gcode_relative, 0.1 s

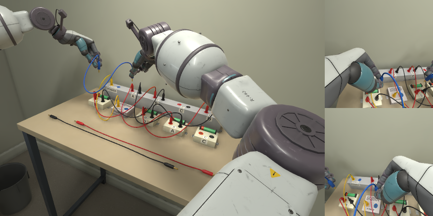R 915 70 231, 2 60 -80, 100 -9 -4, 0, tips 19 45 153, 24 70 155, 9 56 79. L 916 275 228, 1 -61 -79, -99 -9 5, 0, tips 20 -51 153, 24 -75 156, 9 -56 79. Base. Camera 260 -314 483, 82 30 -48, 40 -91 11

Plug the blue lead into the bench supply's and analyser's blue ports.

G4 P0
